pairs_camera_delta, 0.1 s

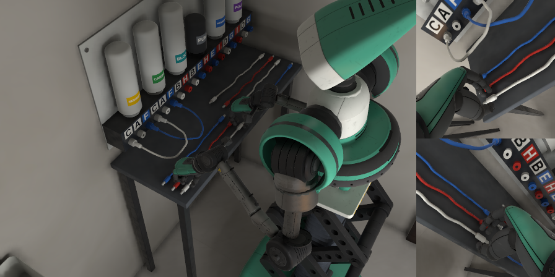R 120 -56 1696, 8 60 80, -83 -41 39, 23, tips 15 28 124, 24 66 125, 6 66 125, -10 40 66, -22 39 60. L -65 144 1515, -3 73 68, 83 40 -39, 18, tips 15 -30 125, 24 -64 125, 6 -63 126, -10 -40 66, -21 -39 59. Base. Camera 1241, -3 -68 -73

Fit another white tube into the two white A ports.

R: position x=-5 y=+1 z=+9 grip=-1 thumb thumb_x=+0 thumb_y=+0 thumb_z=+0 ring ring_x=+0 ring_y=+0 ring_z=+0 little little_x=+0 little_y=+0 little_z=+0 | L: position x=-5 y=+3 z=+10 rotation rx=-0.3 ry=+0.1 rz=+0.6 grip=-1 thumb thumb_x=+0 thumb_y=-1 thumb_z=+0 index index_x=+1 index_y=+0 index_z=+0 middle middle_x=-1 middle_y=+0 middle_z=+0 ring ring_x=+0 ring_y=+0 ring_z=+0 little little_x=+1 little_y=+0 little_z=+0 | base forward=+0 left=+0 turn_left=+0.0
